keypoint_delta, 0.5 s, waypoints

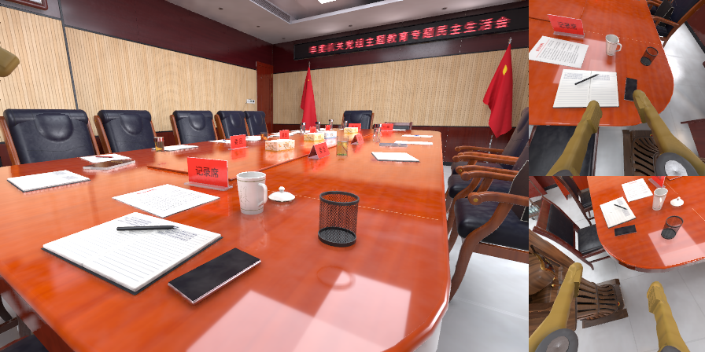R 224 -78 84, -58 68 44, 79 35 51, 100. L -312 -48 311, 51 64 58, 86 -37 -36, 51. Camera 270, 0 23 97, 100 1 0

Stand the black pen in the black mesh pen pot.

R500500501 L465581659526490438583458480
